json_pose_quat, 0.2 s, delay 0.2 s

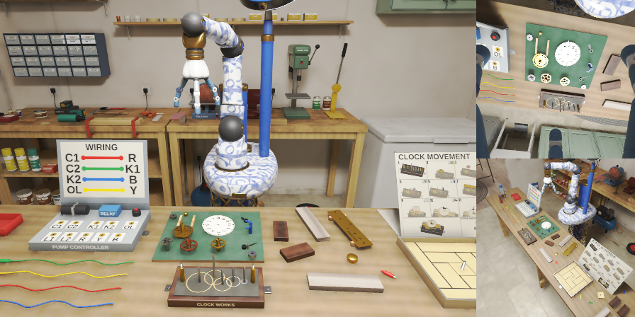R 308 -101 435, 0 -1 -100, 35 94 -1, 142, tips 0 -82 147, 71 41 147, -71 41 147. Base. Camera 1315 72 651, -93 -3 -38, -3 100 0
{"arm": {"position": [0.308, -0.101, 0.435], "rotation": [0.002, 0.176, 0.984, -0.004], "gripper": 0.142, "thumb": [0.000, -0.082, 0.147], "index": [0.071, 0.041, 0.147], "middle": [-0.071, 0.041, 0.147]}, "base": [0.000, 0.000, 0.000]}

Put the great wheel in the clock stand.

{"arm": {"position": [0.332, -0.071, 0.348], "rotation": [0.002, 0.238, 0.971, -0.001]}}
